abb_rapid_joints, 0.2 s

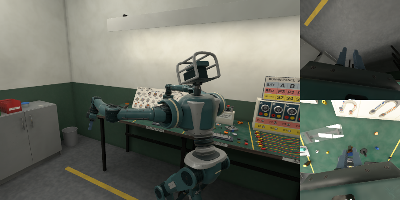R joints 102 18 -118 33 -63 86 53, 646 -270 143, 1 1 -100, -68 -74 -1, 17. L joints 96 70 -95 72 -103 86 -105, 495 578 129, 10 24 -96, -96 29 -3, 22. Torso joints 330. Base. Camera -669 811 611, 82 -53 -23, -54 -84 2
T_ROB_R: MoveAbsJ [102.0,18.4,-118.5,32.8,-63.0,86.0,53.3], vmax, fine, tool0;
T_ROB_R: g_MoveTo 16.8;
T_ROB_L: MoveAbsJ [96.5,70.3,-94.5,71.6,-102.6,86.4,-105.3], vmax, fine, tool0;
T_ROB_L: g_MoveTo 21.8;
Set_torso [330.4];
Set_base [0.0,0.0,0.0];

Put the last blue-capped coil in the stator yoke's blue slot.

T_ROB_R: MoveAbsJ [103.2,17.5,-118.1,30.6,-62.8,88.5,52.4], vmax, fine, tool0;
T_ROB_R: g_MoveTo 7.8;
Set_base [-0.2,-0.2,0.0];
